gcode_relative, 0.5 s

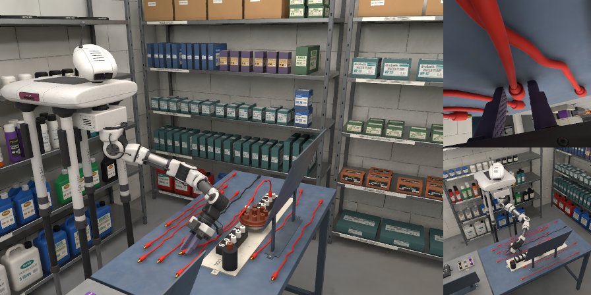R 770 -217 16, -29 -66 -69, 91 -41 0, 27. Base. Camera 1472 -1234 835, -45 84 -31, 88 47 -1

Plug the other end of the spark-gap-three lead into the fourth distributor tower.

G91 G1 X0.0 Y-0.1 Z0.1 A0.4 B-0.1 C0.0 S0.0
